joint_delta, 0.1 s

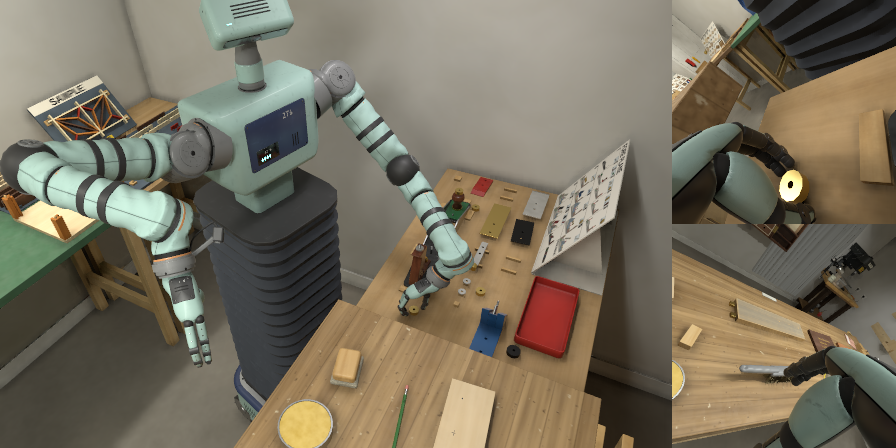R joints 30 114 -28 118 -121 73 -136, 398 -467 420, 0 0 -100, 87 -50 0, 81, tips 13 -10 103, 18 89 104, 3 90 105. L joints 41 17 -41 46 108 -95 -76, 429 106 18, -1 0 -100, 50 87 0, 37, tips 12 -15 105, 20 -64 105, 6 -65 105. Torso joints 433. Base. Camera 946 -677 1081, -55 54 -63, 72 69 -5

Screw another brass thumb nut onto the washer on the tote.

L502496501489497504492499t500498500i500501500m500501500
